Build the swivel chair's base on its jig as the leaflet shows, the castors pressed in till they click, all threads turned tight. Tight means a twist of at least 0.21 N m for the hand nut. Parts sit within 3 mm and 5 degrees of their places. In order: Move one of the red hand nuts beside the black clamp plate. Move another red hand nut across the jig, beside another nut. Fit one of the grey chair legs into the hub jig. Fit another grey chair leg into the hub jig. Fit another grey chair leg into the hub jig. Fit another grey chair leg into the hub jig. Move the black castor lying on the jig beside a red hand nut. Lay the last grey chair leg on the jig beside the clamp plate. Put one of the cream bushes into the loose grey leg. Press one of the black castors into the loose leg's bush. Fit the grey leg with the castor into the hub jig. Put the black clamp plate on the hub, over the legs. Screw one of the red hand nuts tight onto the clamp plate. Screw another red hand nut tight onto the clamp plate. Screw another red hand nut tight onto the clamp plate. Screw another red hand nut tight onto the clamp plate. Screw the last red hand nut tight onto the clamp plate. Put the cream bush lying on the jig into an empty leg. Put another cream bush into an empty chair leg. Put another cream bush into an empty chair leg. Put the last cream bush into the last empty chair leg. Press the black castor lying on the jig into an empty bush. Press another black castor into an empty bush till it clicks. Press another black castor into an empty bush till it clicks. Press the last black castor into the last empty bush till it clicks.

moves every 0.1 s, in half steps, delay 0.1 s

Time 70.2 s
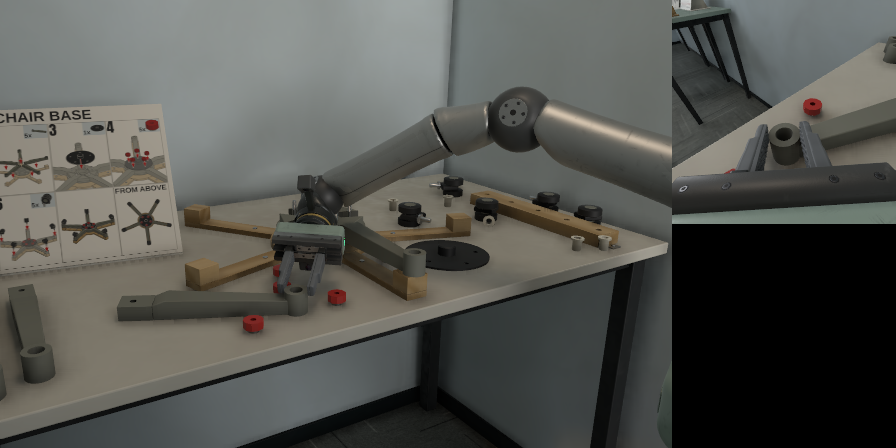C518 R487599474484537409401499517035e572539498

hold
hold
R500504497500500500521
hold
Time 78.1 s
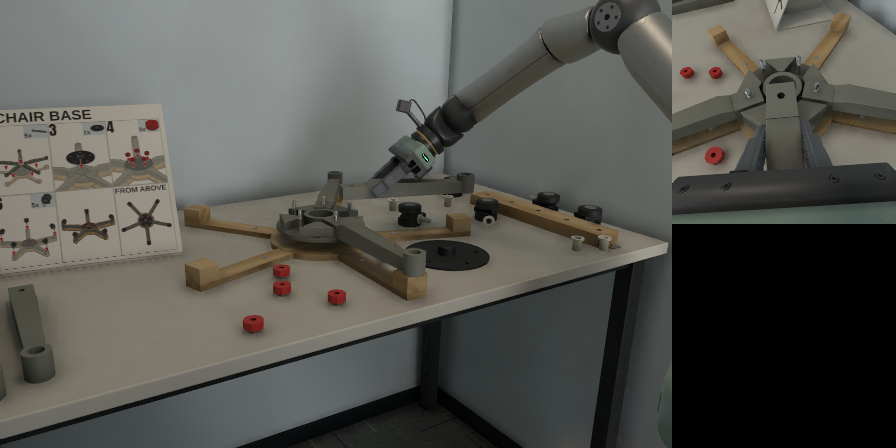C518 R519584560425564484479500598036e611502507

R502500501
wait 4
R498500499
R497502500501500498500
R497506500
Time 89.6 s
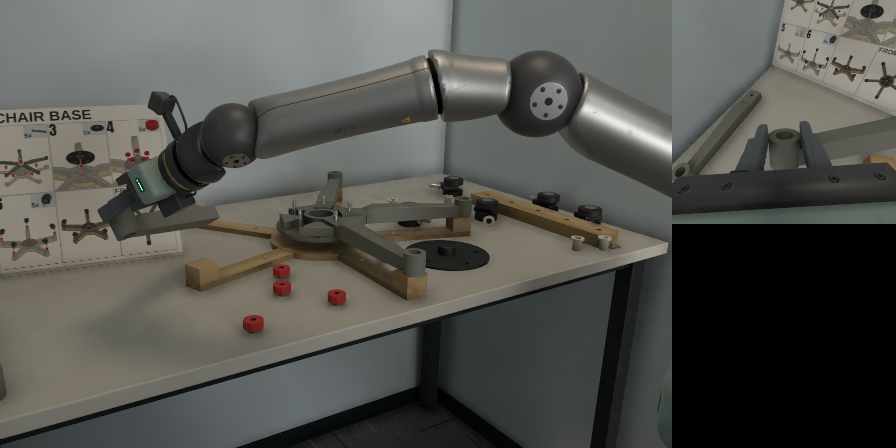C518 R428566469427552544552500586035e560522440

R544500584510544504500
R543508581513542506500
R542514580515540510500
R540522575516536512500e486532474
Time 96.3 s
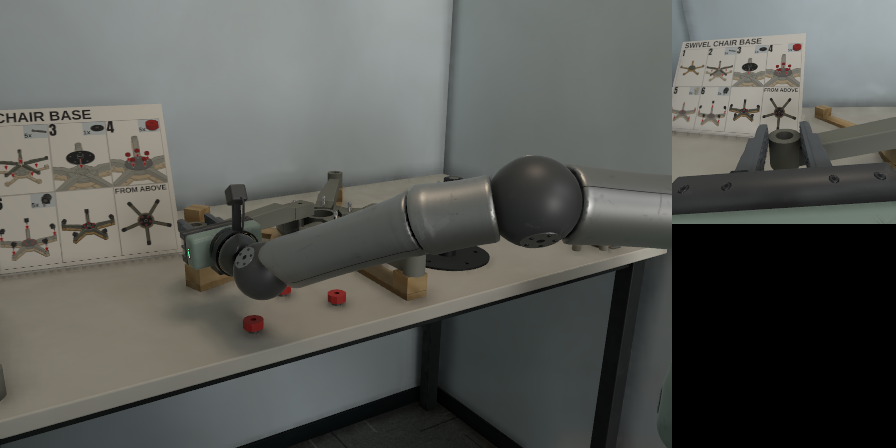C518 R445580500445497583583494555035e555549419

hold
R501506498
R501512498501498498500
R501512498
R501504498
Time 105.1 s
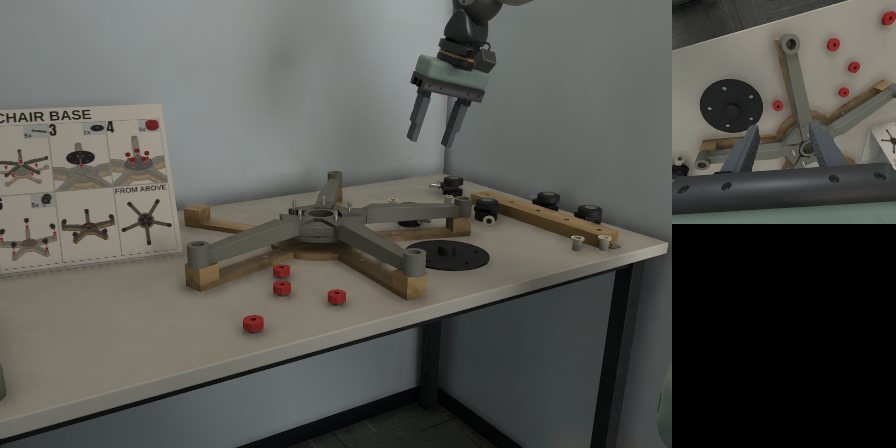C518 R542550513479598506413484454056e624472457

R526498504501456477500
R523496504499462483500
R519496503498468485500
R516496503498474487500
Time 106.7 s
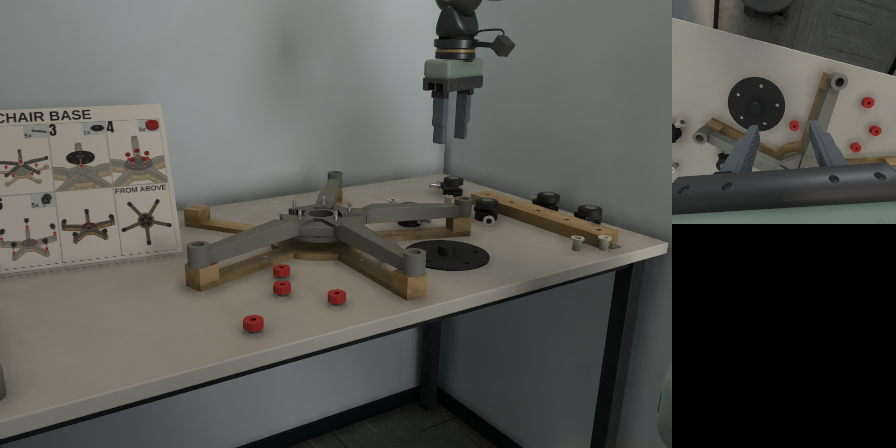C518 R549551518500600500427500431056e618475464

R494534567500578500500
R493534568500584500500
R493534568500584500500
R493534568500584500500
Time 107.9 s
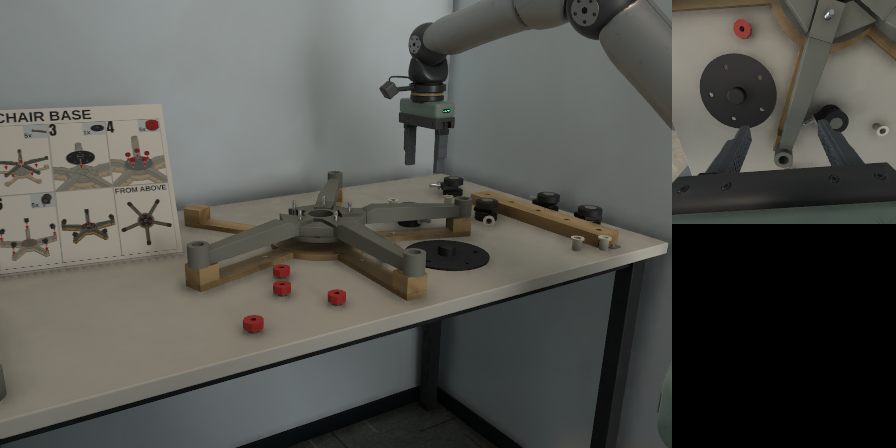C518 R545573564500600500461500592076e592501490

R493534568500584500500
R493534568502584501500
R494532564502580501500
R496528555500568500500
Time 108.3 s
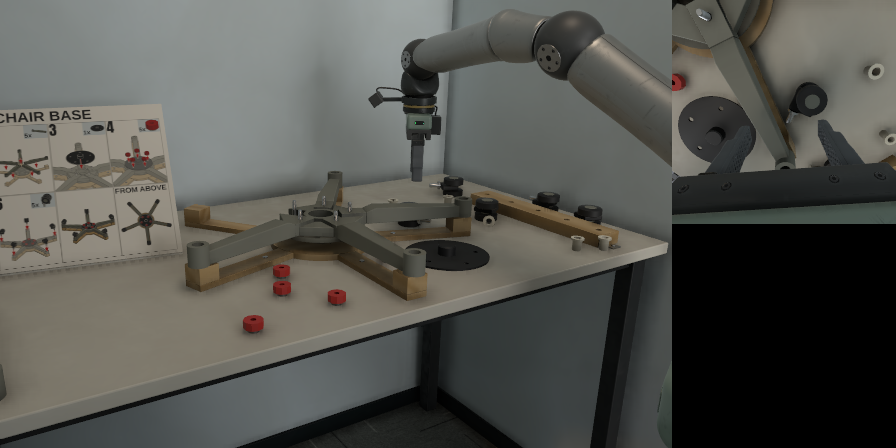C518 R543581579500600500525500597076e587517502

R497522540501550498500
R497514524502530501500
R498506511502514501500
hold
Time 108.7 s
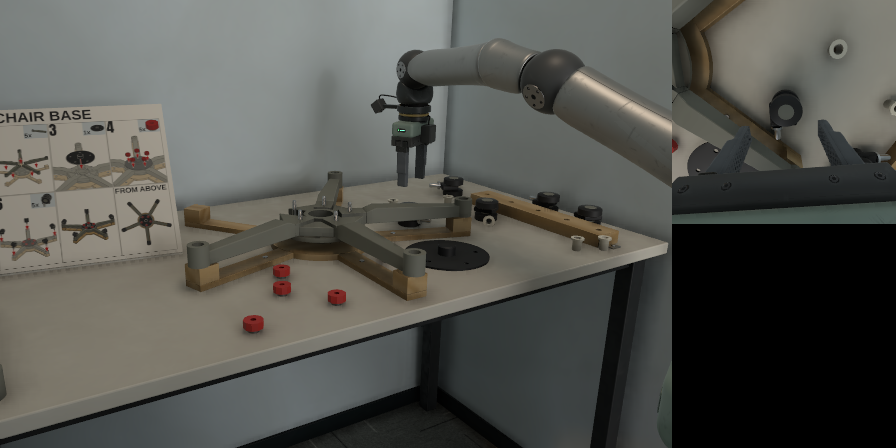C518 R543585587500600500555500583076e587526508

hold
hold
R500512500
R500526500
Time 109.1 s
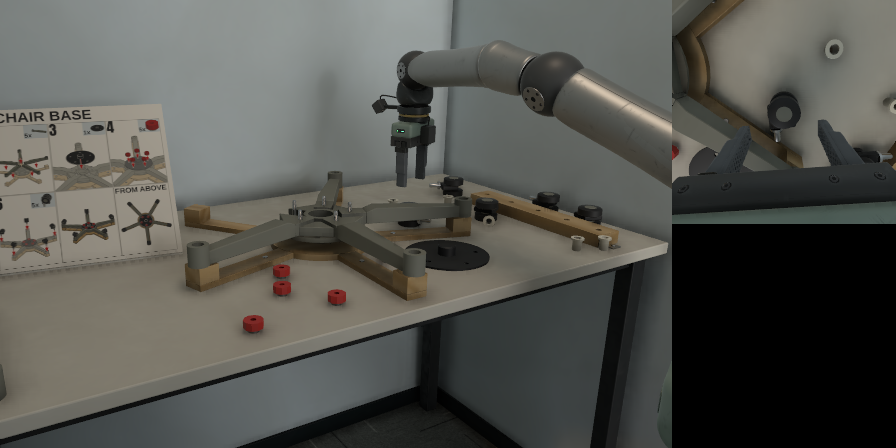C518 R543585587500600500556500583076e587526508

R500548500
R500562500
R498564499
R500556500
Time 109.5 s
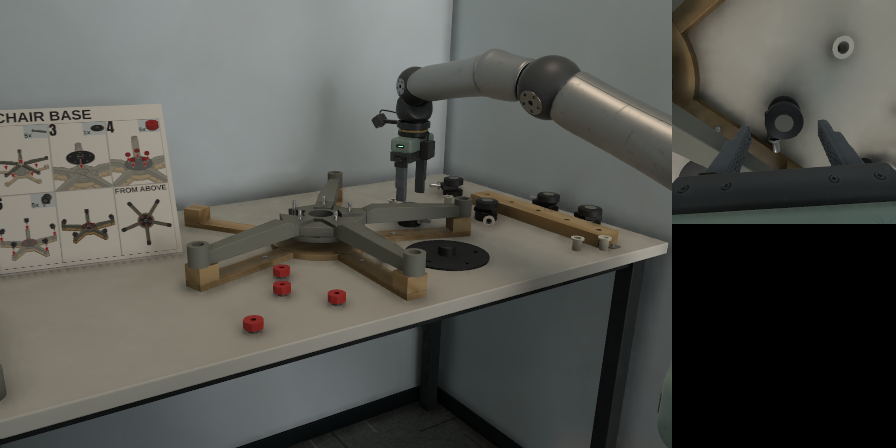C518 R543597587500600500555500583076e585528507

R500546500
R500536500
R500524500
R500514500
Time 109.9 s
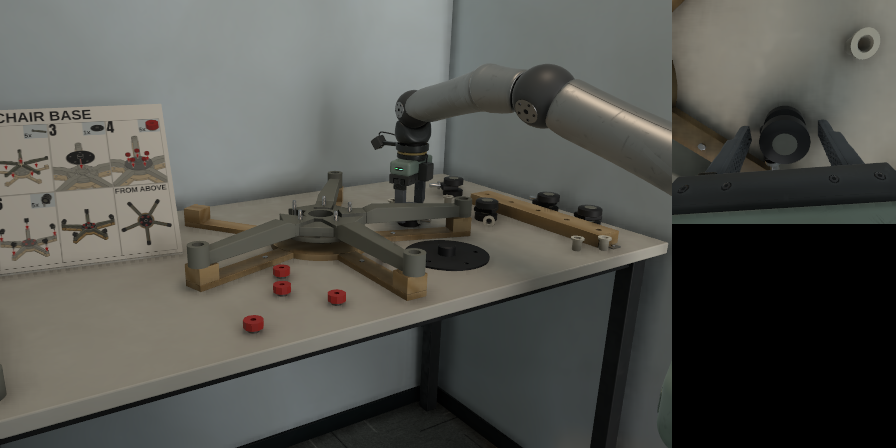C518 R543606587500600500555500583076e584531508

R500506500
hold
R500500500500500500460
R500500500500500500460
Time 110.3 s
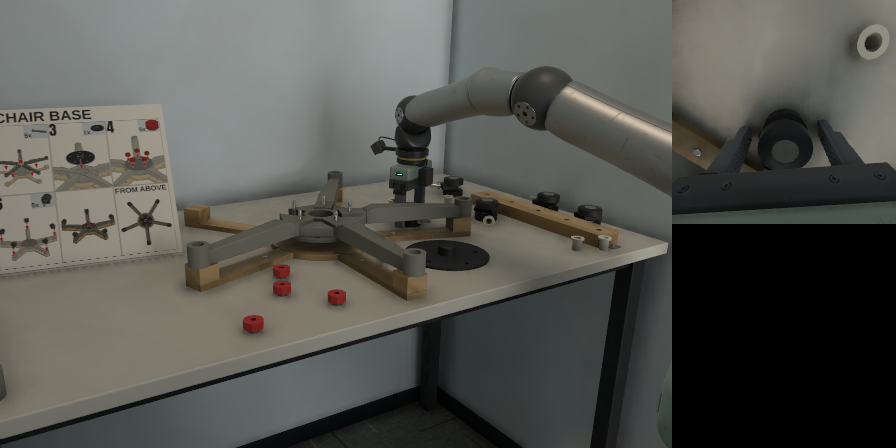C518 R543607587500600500555500583076e584531508

R500500500500500500460
R500500500500500500490
R502500501500500500490
R502500501500500500490
hold
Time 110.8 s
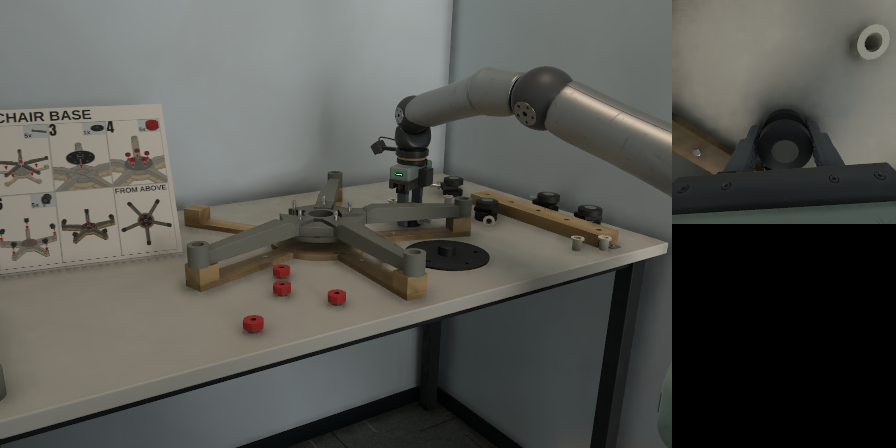C518 R543607587500600500555500583051e584531508

hold
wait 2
R500488500
R498474499
R498456499
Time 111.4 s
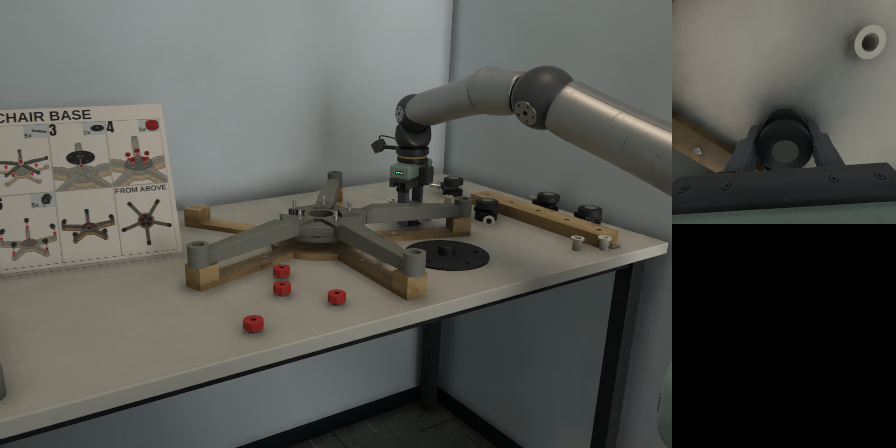C518 R543606587500600500555500583051e584531508

R497440495500498500500
R489430477500488500500
R476426458500478500500
R463428436498468499500
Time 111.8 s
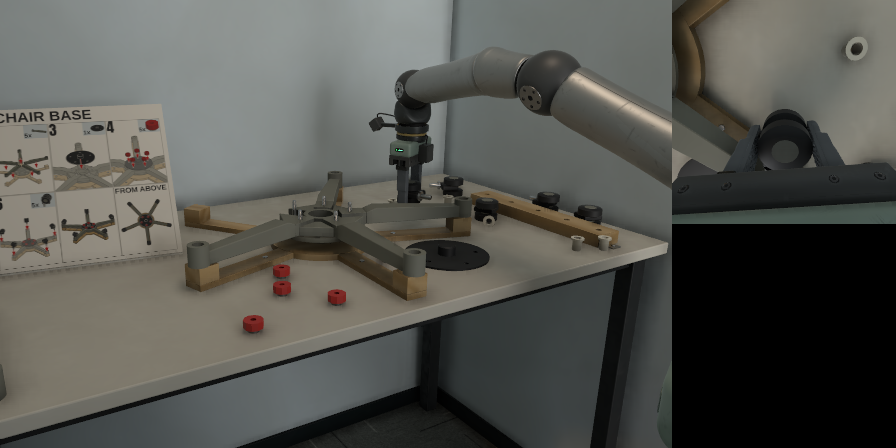C518 R540590582500600501548500588051e584522503

R455434421498458499500
R446450407500452500500
R444468400500448500500
R441486395498446499500
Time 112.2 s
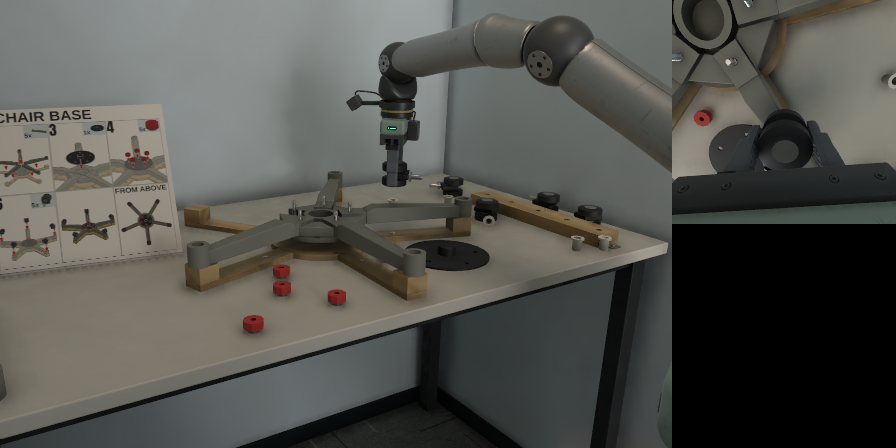C518 R529579562500600500514500599051e582510489

R438496392498444499500
R436500391500444500500
R438500392500444500500
R438506392500444500500
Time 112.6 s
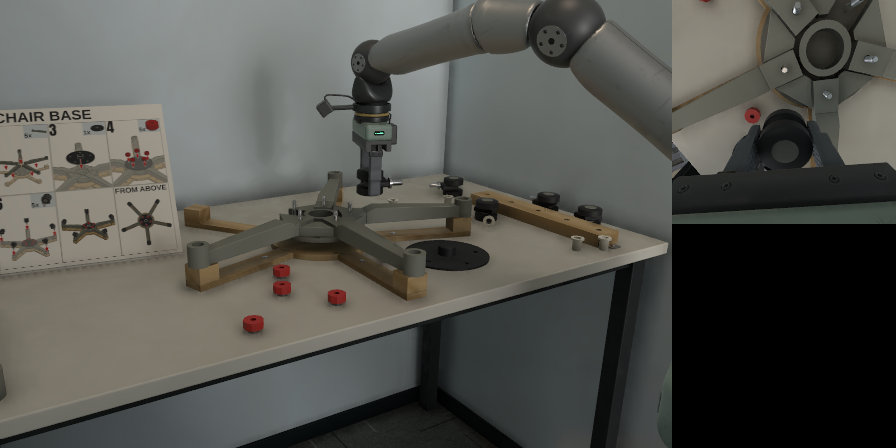C518 R516579541500600500476500597051e580505479

R440516396500446500500
R446536404498450499500
R451556414500456500500
R458574426499462502500
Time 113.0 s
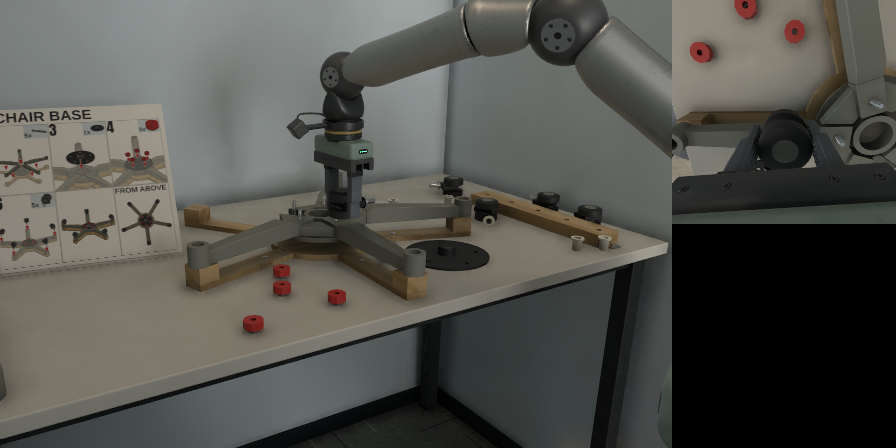C518 R502587516501600501436500577051e575505468

R466576438499468502500
R476568458500478500500
R486554474500488500500
R494542489500494500500
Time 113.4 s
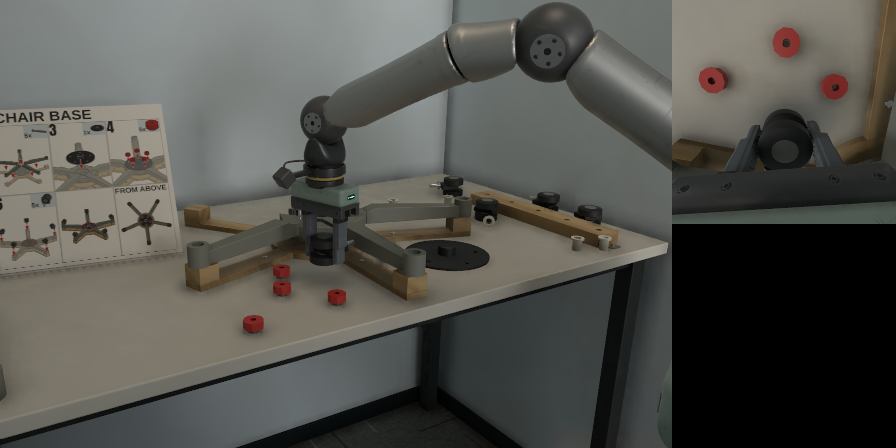C518 R497602506500600500423500564051e570510465

R500532497
R500522500
R500514500
R500508500
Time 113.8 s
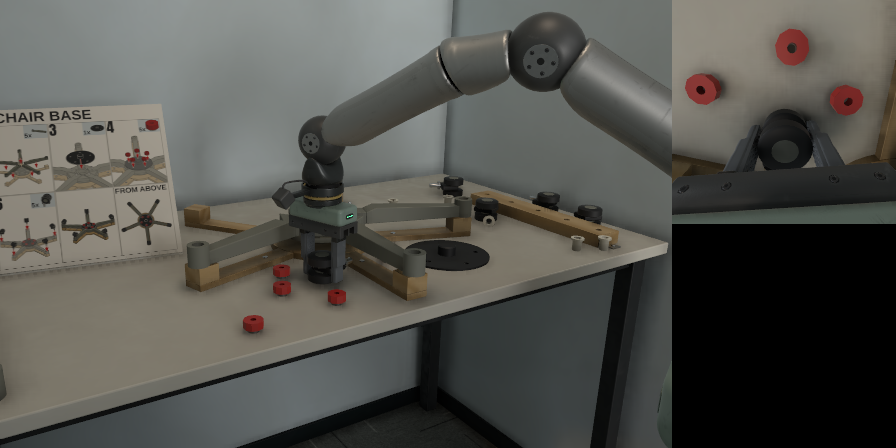C518 R497607506500600500423500564051e569512466

hold
hold
R500500500500500500520
hold
hold
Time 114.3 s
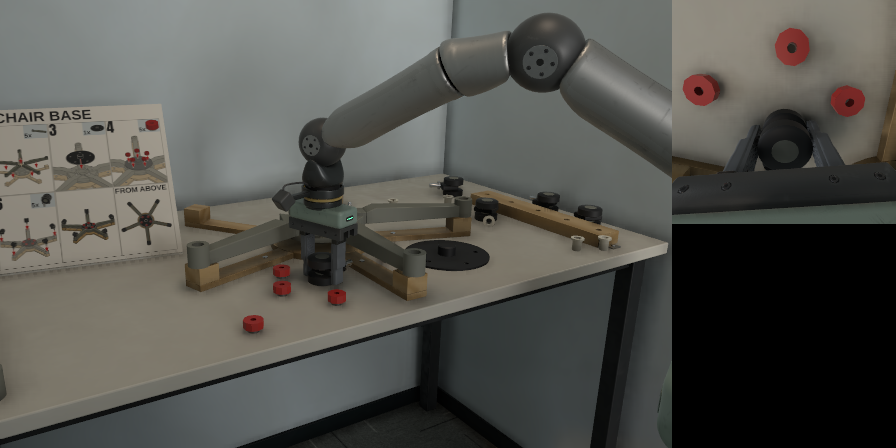C518 R497607506500600500423500564063e569512466

hold
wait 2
R500490500
R500476500503500497504
R498460499512500489500
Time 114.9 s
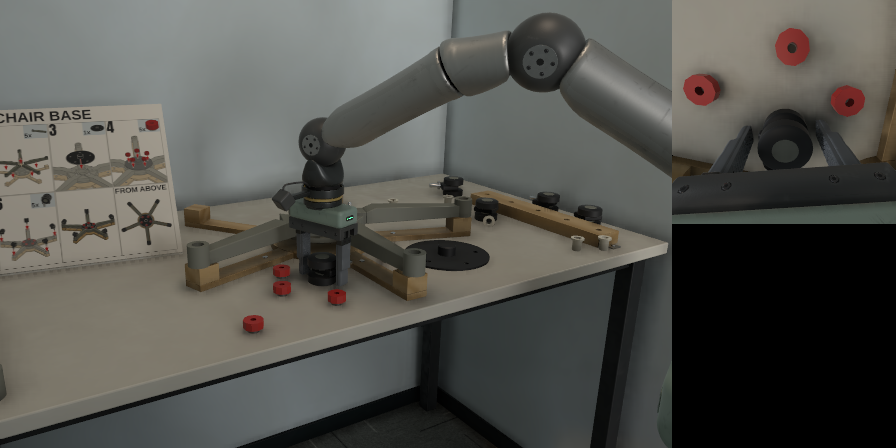C518 R497606506500600501423500564071e569511465

R497452495527500478500
R492452491544500462500
R489452488559500451500
R486454485565500448500
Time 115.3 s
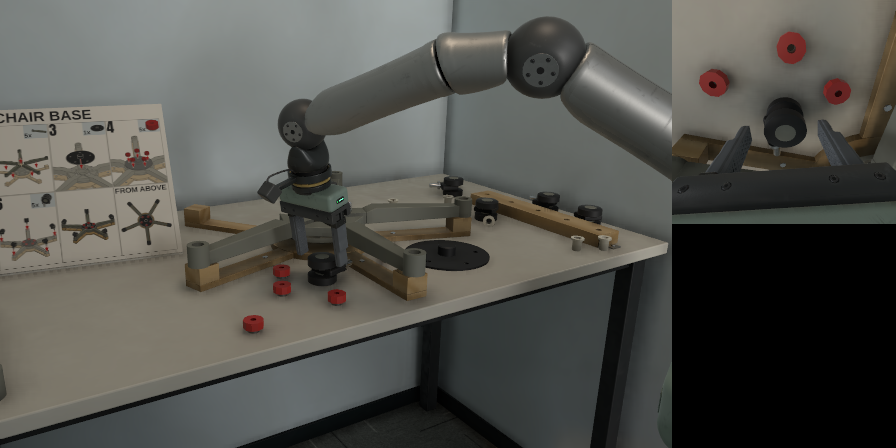C518 R495595505522594525423501564075e561520452

R489454485559500451500
R492468488543500463500
R497480492528500477500
R500490497515500489500
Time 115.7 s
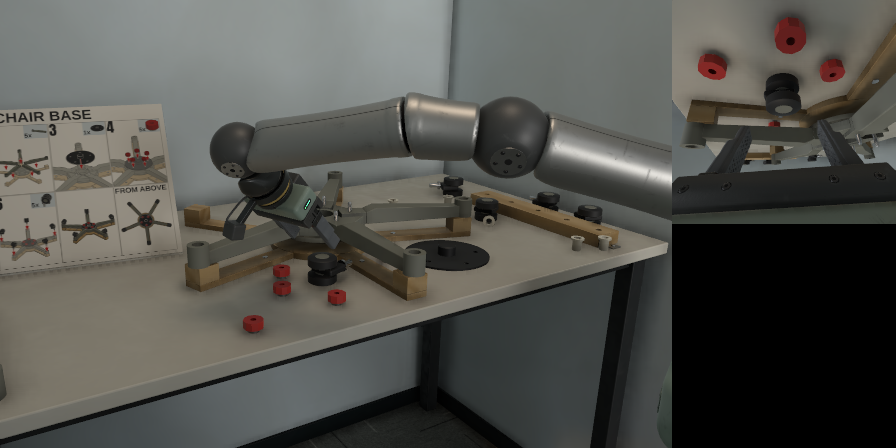C518 R493587501547568557423500564075e553542447

hold
hold
hold
hold
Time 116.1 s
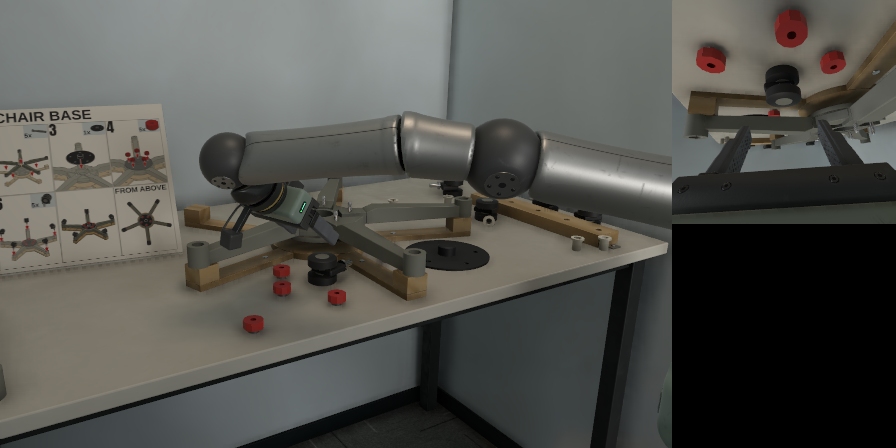C518 R493586501549564559423500564075e553543447

hold
R506522508
R512544516
R516556522
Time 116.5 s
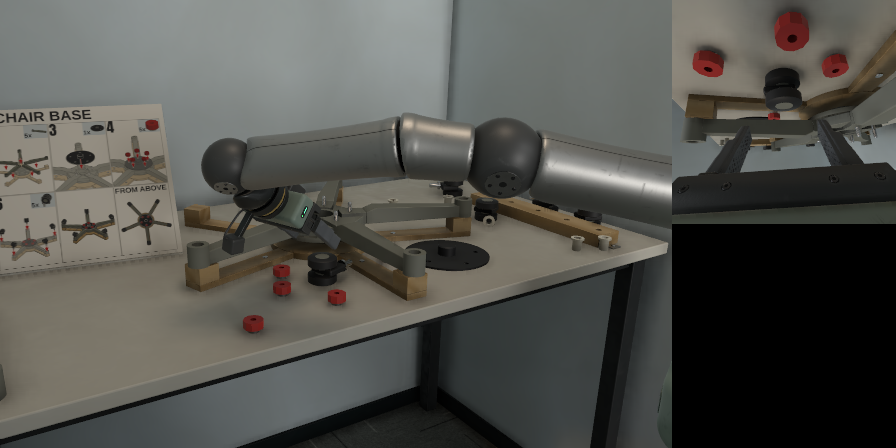C518 R495591503549564559423500564075e553542446

R517558520
R514550515
R508536509
R505528507
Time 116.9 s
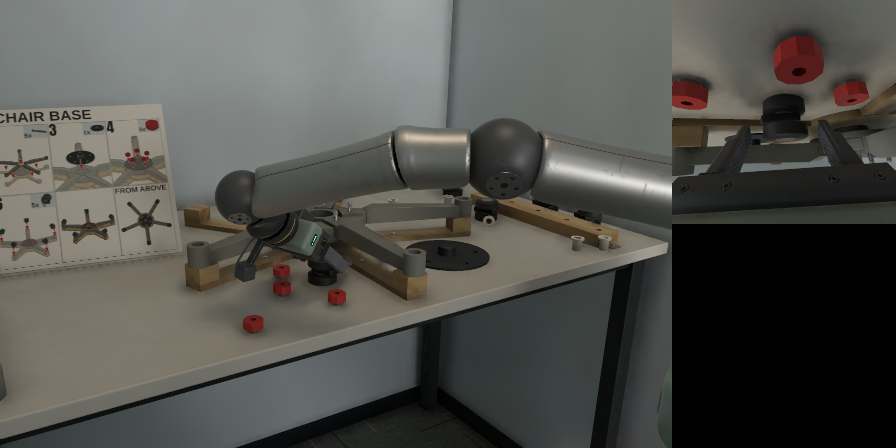C518 R497602506549564559423500564075e553543445

R505524507
hold
hold
R500500500500500500460
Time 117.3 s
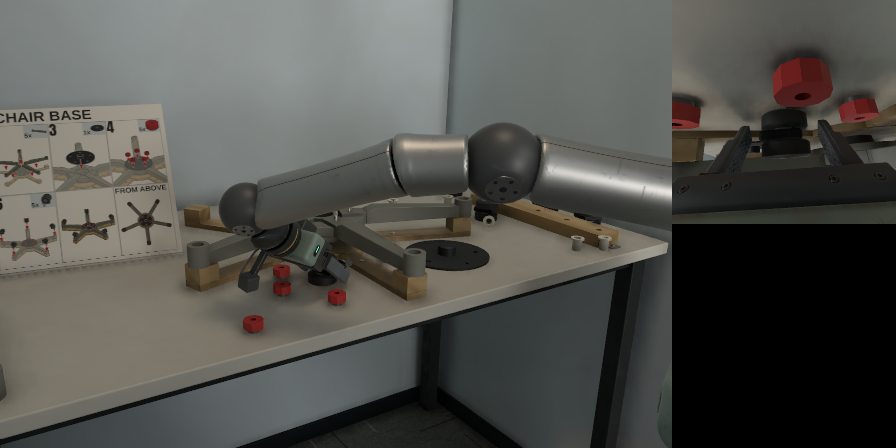C518 R498605507549564559423500564075e553544446

R500500500500500500460
R500500500500500500460
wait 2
R500500500500500500460
R500500500500500500490
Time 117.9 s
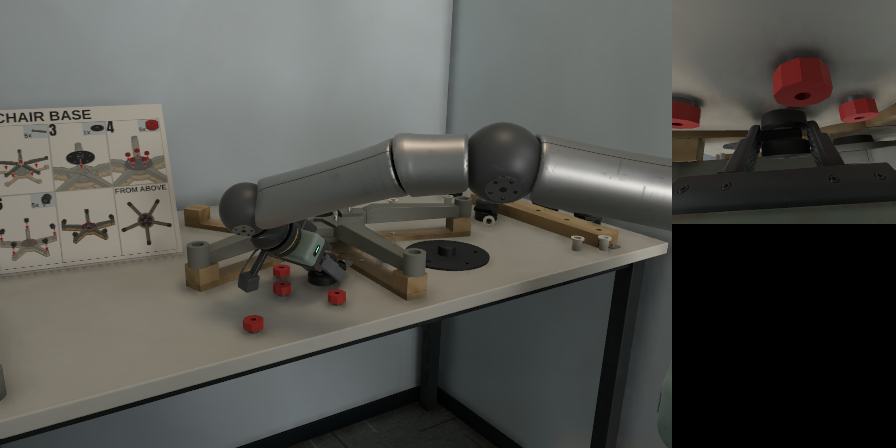C518 R498605507549564559423500564051e553544446

R500500500500500500490
R500500500500500500490
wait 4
R500490500
R497478497500500503500
R483468485498500511500
R468466469494502522500
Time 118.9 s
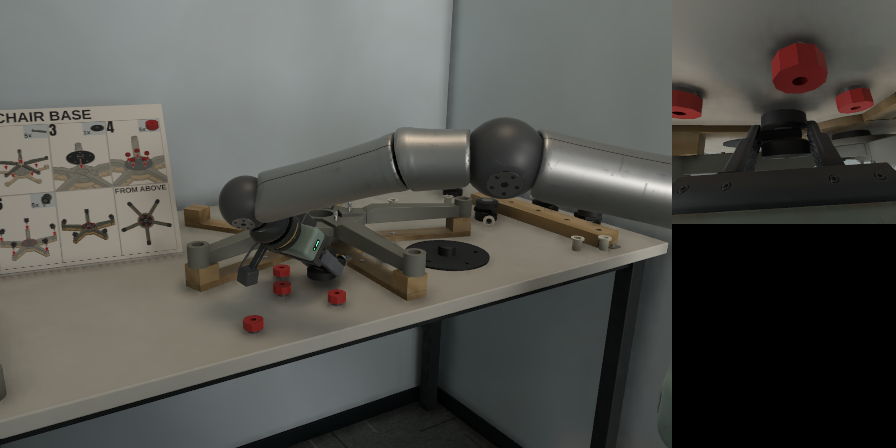C518 R496601506546566559423497564051e553541445

R443472447490504539500
R420482427486504555500
R408488414483506565500
R404490410480508568500
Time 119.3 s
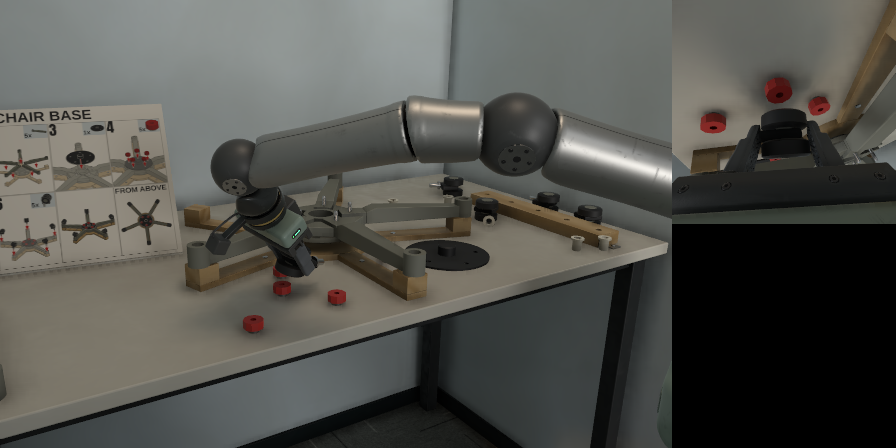C518 R481596491519584550431475568051e556532441

R399488409476508567500
R398486407473508567500
R398484407473510567500
R399484406472510566500
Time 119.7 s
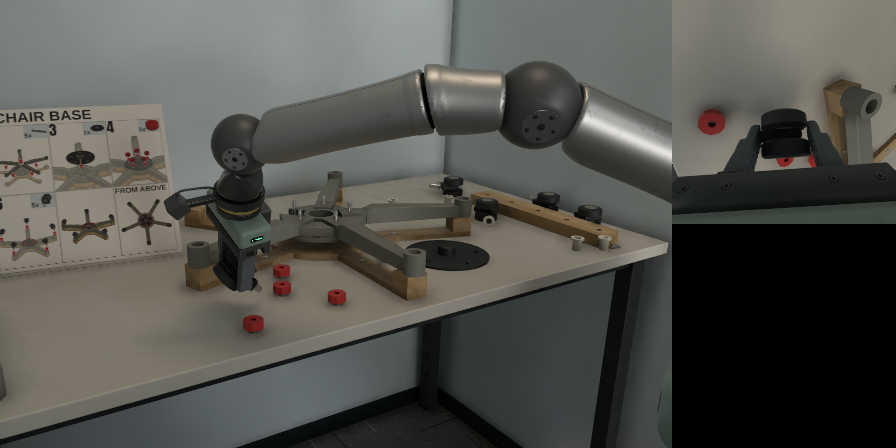C518 R458593471477591533453460579051e560524436

R399482406469508566500
R401480407467506564500
R403478407466506563500
R403476407461506562500
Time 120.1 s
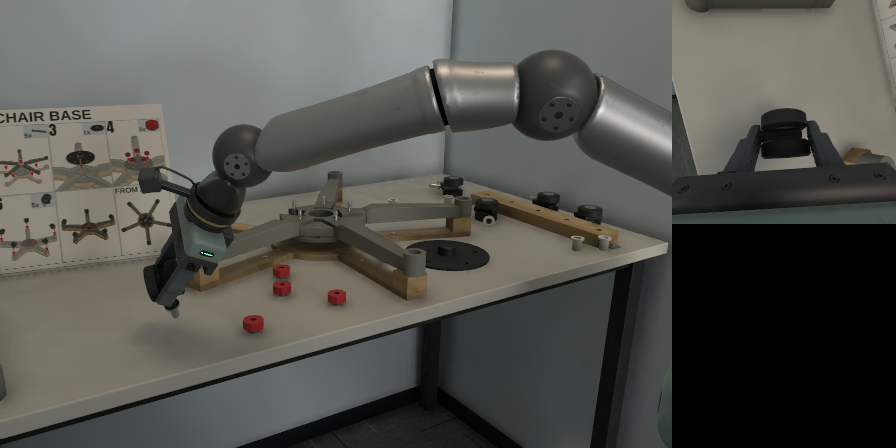C518 R436589450437576515478464591051e561523432

R402474406461504562500
R405474408461502559500
R411478411461500556500
R420480421464498553500
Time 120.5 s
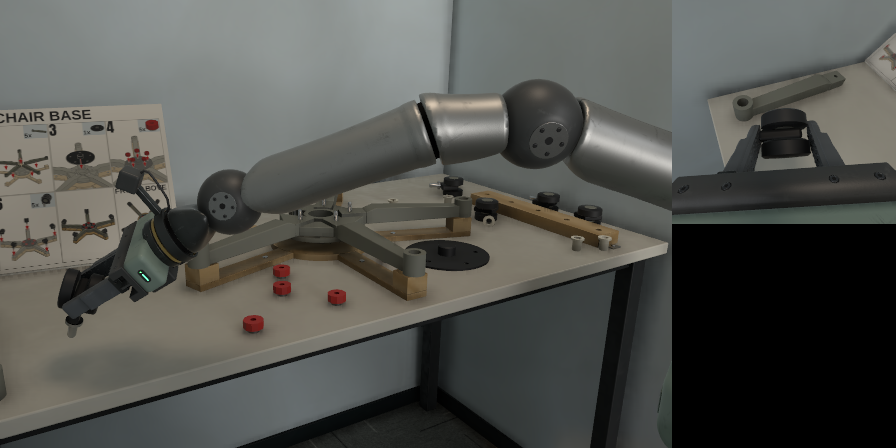C518 R416583430410544498491486599051e556534432

R440494441471498541500
R460508467481500528500
R478516486490500515500
R491520498
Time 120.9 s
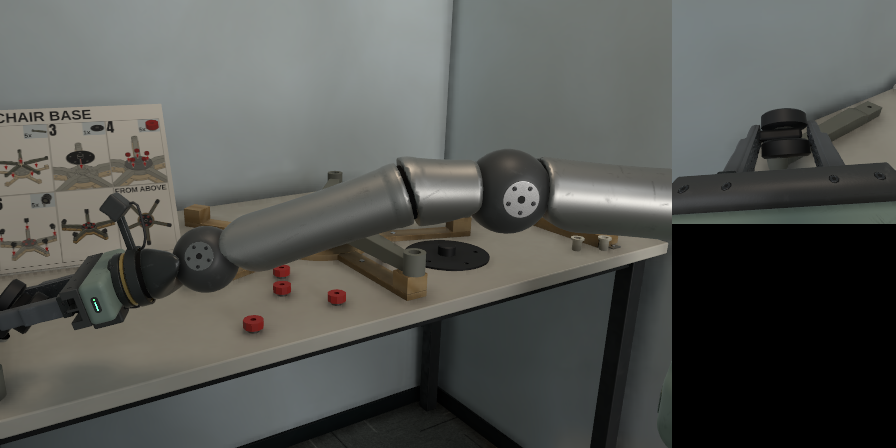C518 R406584421403523492492500600051e552550435

hold
R501504498
hold
R500500500
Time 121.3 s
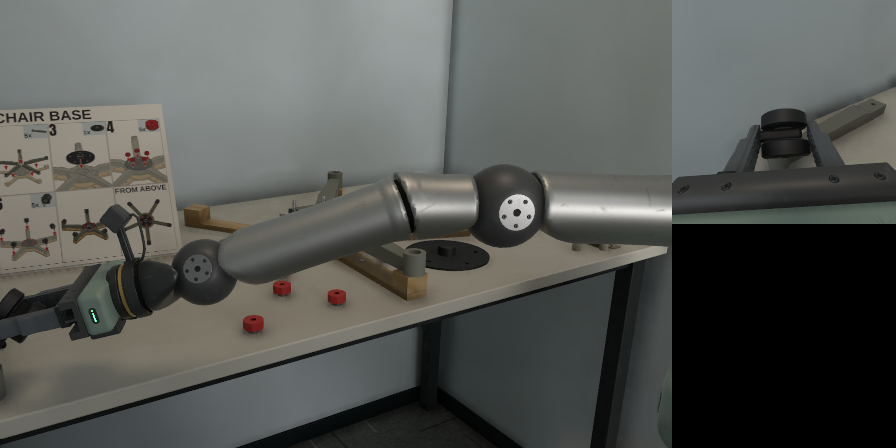C518 R406585421403522492492500600051e551555435

hold
hold
R497502500
R496506502
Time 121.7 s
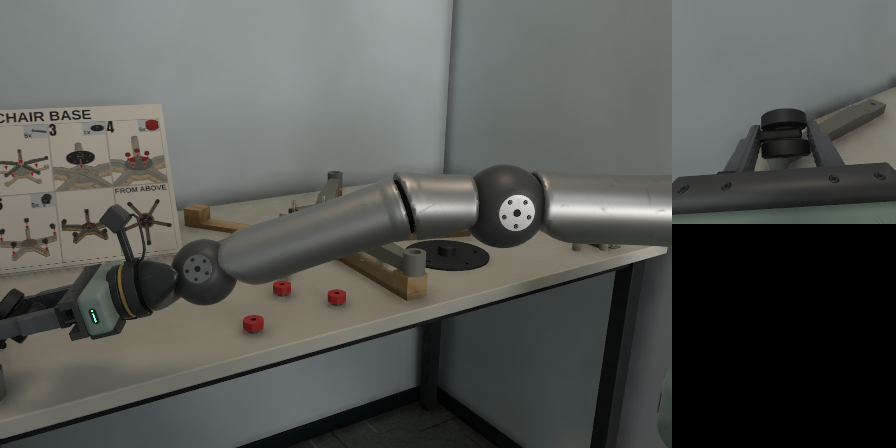C518 R406586421403522492492500600051e551556435

R497510500
R499512502
R499514502
R499514502
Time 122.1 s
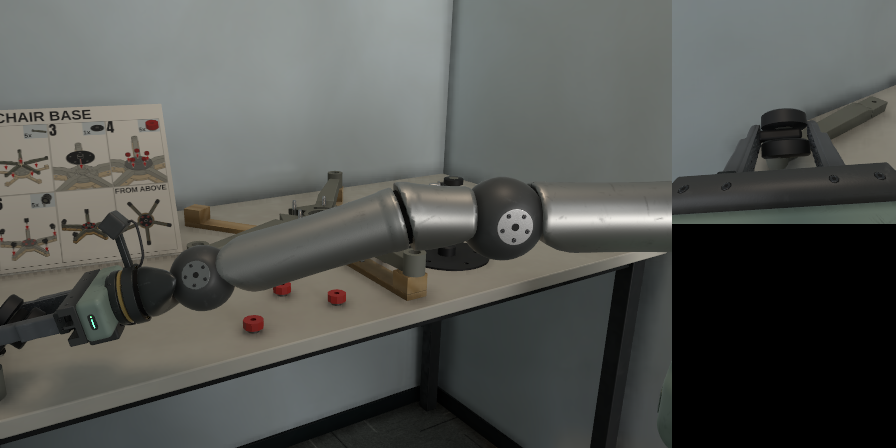C518 R405588421403522492492500600051e551560435

R500514500
R500512500
R503506503
R507504504
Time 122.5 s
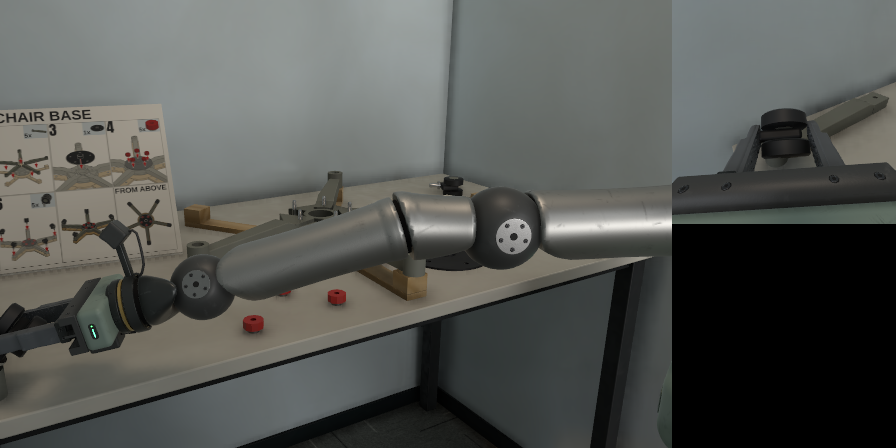C518 R405591421403522492492500600051e551561435

R512500508
R516500509e501458538
R525500511e504448546
R531498514e509444548
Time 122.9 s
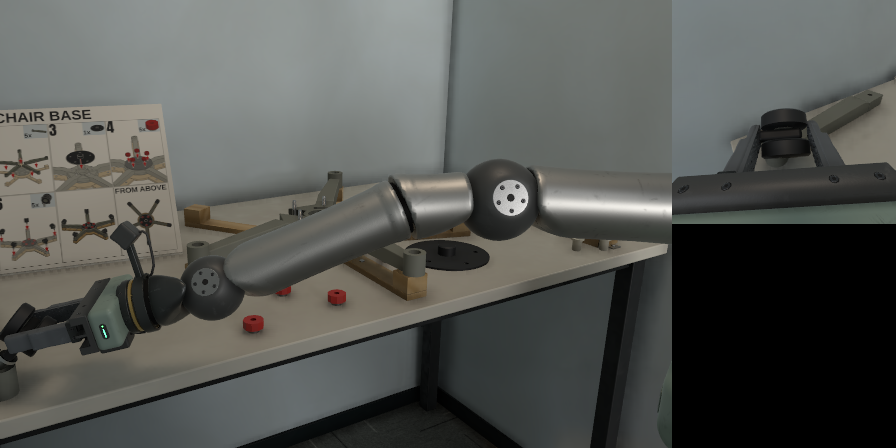C518 R409591423403522492492500600051e551551443

R538500517e511442545
R542500521e514442544
R547500523e515446543
R548500524
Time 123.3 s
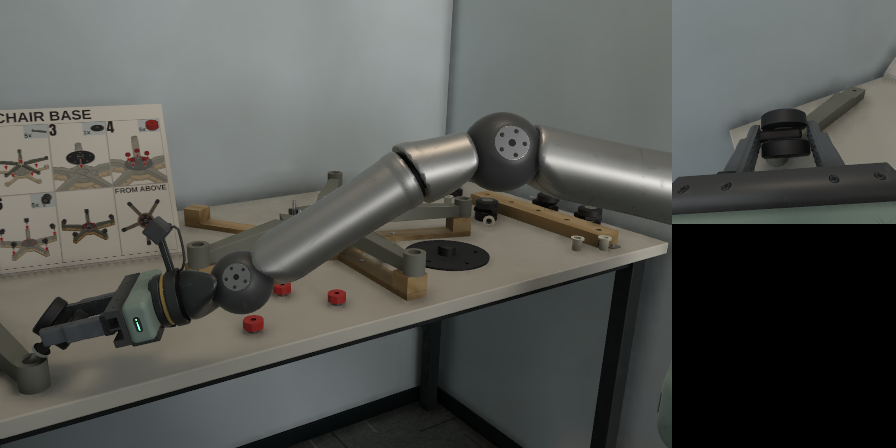C518 R418591428403522492492500600051e554539453

R548500524
R547500523
R547502523
R542502521
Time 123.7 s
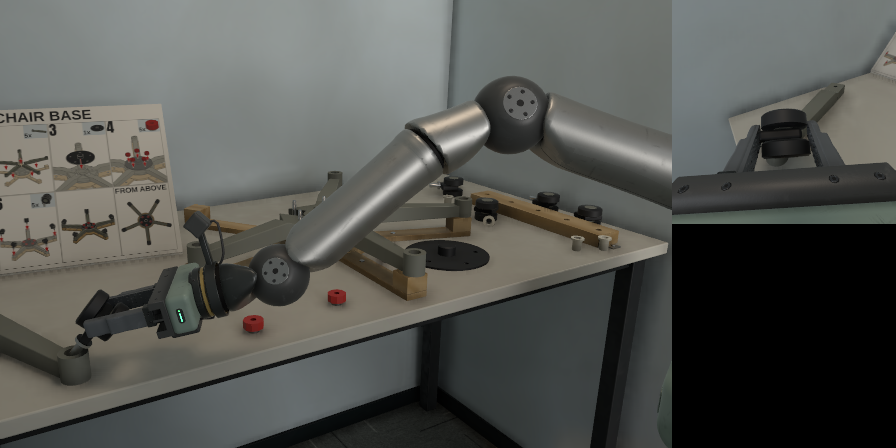C518 R429591433403522492492500600051e559529462

R531500516e514486536
R520502510500500500500
R510500506
hold
